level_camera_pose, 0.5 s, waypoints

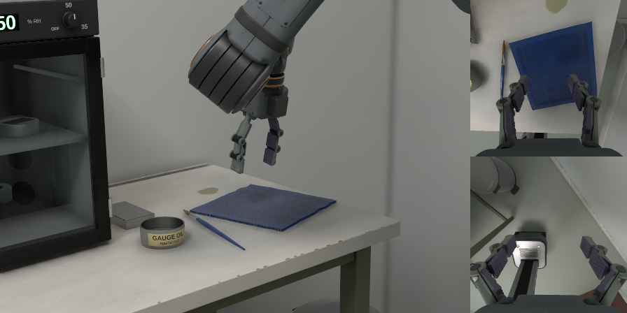R 663 324 1544, 0 100 0, 100 0 -10, 106. L 29 358 1391, -14 98 15, 74 0 68, 70. Camera 1213, 0 24 97, 100 2 0
R666581636500600500600500490106 L507589598486598515574500568070

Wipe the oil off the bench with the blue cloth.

L507590598486598515573500569070
